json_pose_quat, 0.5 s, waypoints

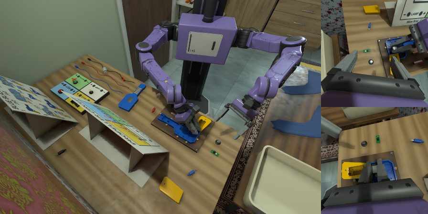R 677 3 58, 27 60 -76, 91 -42 0, 19. L 690 119 133, 43 -45 -78, -72 -70 0, 94. Base. Camera 1094 -91 707, -62 -11 -78, -19 98 1
{"right": {"position": [0.677, 0.003, 0.058], "rotation": [0.190, -0.788, -0.506, -0.294], "gripper": 0.019}, "left": {"position": [0.690, 0.119, 0.133], "rotation": [0.128, 0.869, -0.369, 0.303], "gripper": 0.094}, "base": [0.000, 0.000, 0.000]}

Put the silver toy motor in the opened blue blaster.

{"right": {"position": [0.680, 0.006, 0.045], "gripper": 0.016}}
